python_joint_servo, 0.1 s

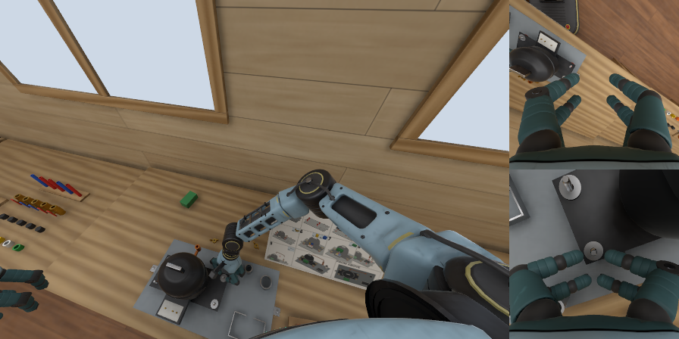R joints 67 7 -126 78 92 -37 32, 320 35 25, -20 25 -95, 79 62 0, 24, tips 19 -20 109, 19 20 109, -19 11 108, -19 -11 108. L joints 66 109 -67 129 97 -86 -68, 309 414 351, -2 -2 -100, 0 100 -2, 40, tips 18 28 131, 19 -28 131, -19 -28 131, -19 28 131. Torso joints 921. Base. Camera 131 -20 773, 67 -20 -72, -28 -96 0
right.servo_j([1.178, 0.114, -2.205, 1.353, 1.610, -0.648, 0.557])
right.gripper.move(0.024)
right.move_thumb(0.019, -0.020, 0.109)
right.move_index(0.019, 0.020, 0.109)
right.move_middle(-0.019, 0.011, 0.108)
right.move_ring(-0.019, -0.011, 0.108)
left.servo_j([1.145, 1.894, -1.164, 2.259, 1.694, -1.495, -1.180])
left.gripper.move(0.040)
left.move_thumb(0.018, 0.028, 0.131)
left.move_index(0.019, -0.028, 0.131)
left.move_middle(-0.019, -0.028, 0.131)
left.move_ring(-0.019, 0.028, 0.131)
torso.move(0.921)
base.move(0.000, 0.000, 0.000)

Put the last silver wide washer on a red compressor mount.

right.servo_j([1.264, 0.201, -2.207, 1.505, 1.590, -0.667, 0.589])
right.gripper.move(0.032)
right.move_thumb(0.019, -0.026, 0.110)
right.move_index(0.019, 0.026, 0.110)
right.move_middle(-0.019, 0.025, 0.110)
right.move_ring(-0.019, -0.025, 0.110)
left.servo_j([1.145, 1.894, -1.163, 2.260, 1.694, -1.496, -1.179])
